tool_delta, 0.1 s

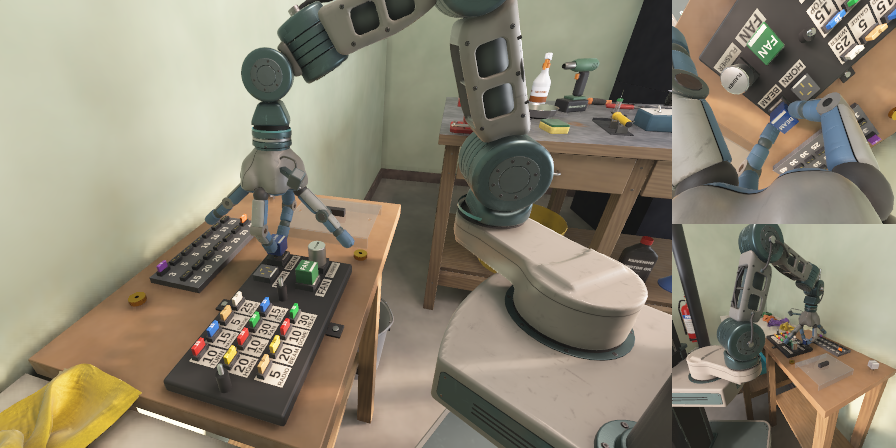R -109 320 510, -5 99 -10, -96 -2 29, 160, tips 0 -126 136, 21 0 156, 0 127 135, -21 0 156. Base. Camera 387, -1 50 87, 100 2 0

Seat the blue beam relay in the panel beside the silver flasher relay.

R499500510500500500500t500500500i483500491m500500500r518500491 B500500500
